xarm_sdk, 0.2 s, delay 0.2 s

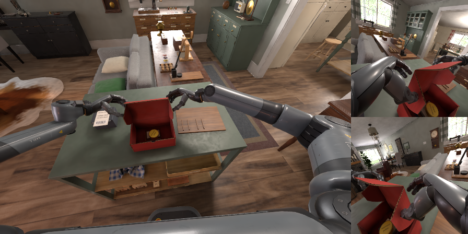R 602 -17 188, -25 77 -59, 92 38 10, 54, tips 16 12 124, 27 81 125, 6 82 125, -16 82 121. L 575 215 194, -10 -80 -59, -98 19 -9, 53, tips 16 -12 123, 27 -81 125, 6 -82 124, -16 -82 121. Base. Head -4 50. Camera 129 -5 649, 64 -4 -77, -7 -100 0
right.set_servo_cartesian([601.9, -17.0, 187.6, 170.5, -53.3, 119.8])
right.set_gripper_position(474)
right.move_thumb(16.1, 11.7, 123.9)
right.move_index(26.7, 81.5, 124.8)
right.move_middle(5.6, 82.0, 125.0)
right.move_ring(-15.7, 81.7, 121.1)
left.set_servo_cartesian([575.3, 214.5, 194.1, -171.0, -53.6, -108.4])
left.set_gripper_position(468)
left.move_thumb(16.5, -12.1, 123.3)
left.move_index(26.7, -81.3, 124.7)
left.move_middle(5.6, -81.7, 124.5)
left.move_ring(-15.7, -81.7, 121.0)
base.move(0.0, 0.0, 0.0)
head.move(-4.0, 50.0)

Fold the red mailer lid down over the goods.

right.set_servo_cartesian([571.9, -0.7, 183.3, 156.1, -48.0, 132.2])
right.set_gripper_position(470)
right.move_thumb(16.9, 11.7, 123.9)
right.move_index(26.6, 81.7, 124.9)
right.move_middle(5.6, 82.1, 124.9)
right.move_ring(-15.7, 81.9, 121.1)
left.set_servo_cartesian([550.0, 192.3, 189.3, -156.9, -48.0, -120.9])
left.set_gripper_position(467)
left.move_thumb(17.0, -12.2, 123.4)
left.move_index(26.7, -81.2, 124.6)
left.move_middle(5.6, -81.3, 124.3)
left.move_ring(-15.8, -81.3, 120.9)
